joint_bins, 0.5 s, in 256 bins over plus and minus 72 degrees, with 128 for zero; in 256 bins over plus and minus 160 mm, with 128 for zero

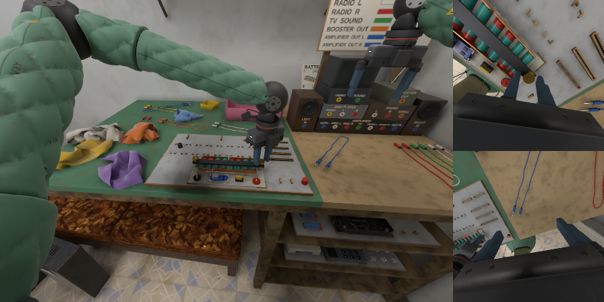R joints 100 52 -70 102 -78 115 -126, 727 -306 1087, 0 0 -100, 0 -100 0, 110. L joints 121 27 -113 119 110 -71 123, 612 -8 881, 0 0 -100, 65 -76 0, 33. Torso joints 455. Base. Camera 148 16 1231, 80 17 -57, 21 -98 0

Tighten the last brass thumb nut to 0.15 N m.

128 128 128 128 128 128 128 255 132 127 124 128 131 132 170 0 128 128 128 128
